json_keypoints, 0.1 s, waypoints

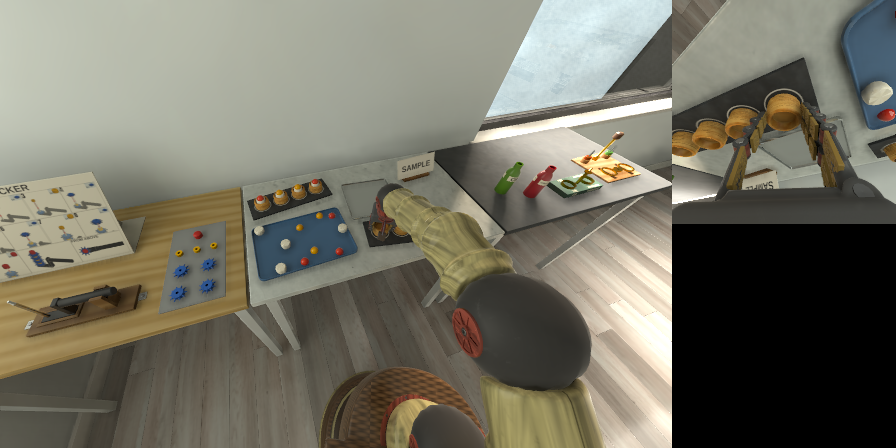R 630 100 51, 41 -4 -91, 11 99 1, 55. Base. Camera 52 203 731, 64 8 -77, 13 -99 0
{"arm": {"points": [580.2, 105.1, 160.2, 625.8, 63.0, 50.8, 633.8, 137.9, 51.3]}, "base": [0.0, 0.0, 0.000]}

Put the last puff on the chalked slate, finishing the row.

{"arm": {"points": [579.3, 104.5, 157.0, 624.6, 57.0, 47.6, 633.8, 143.1, 48.3]}, "base": [-0.1, 0.0, 0.000]}
